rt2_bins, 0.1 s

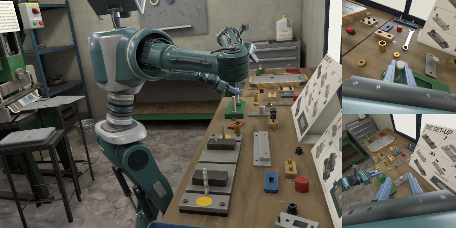R 494 -239 295, 79 24 -56, 27 -96 -3, 44. L 641 -1 84, 70 -49 -52, -58 -81 0, 19. Base. Camera -428 -1157 502, 46 83 -31, 85 -52 -12

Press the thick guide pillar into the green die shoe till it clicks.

0 128 128 128 128 128 128 154 128 128 125 128 128 128 254 128 128 128
